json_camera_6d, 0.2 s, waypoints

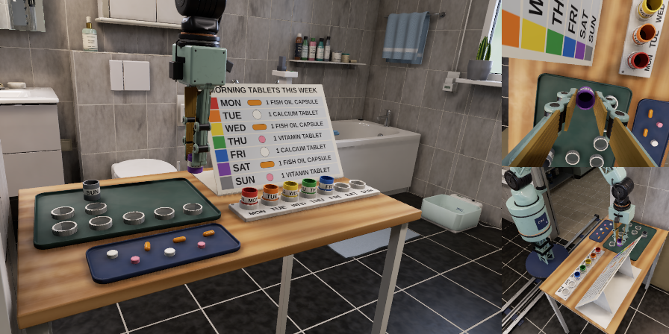R -130 -33 867, -8 95 31, 50 31 -81, 34. Camera 356, 6 -95 -30
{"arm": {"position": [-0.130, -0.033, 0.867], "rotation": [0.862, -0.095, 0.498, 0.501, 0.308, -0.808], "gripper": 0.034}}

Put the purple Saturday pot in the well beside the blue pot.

{"arm": {"position": [-0.072, -0.029, 0.866], "rotation": [0.862, -0.104, 0.496, 0.503, 0.292, -0.813], "gripper": 0.026}}
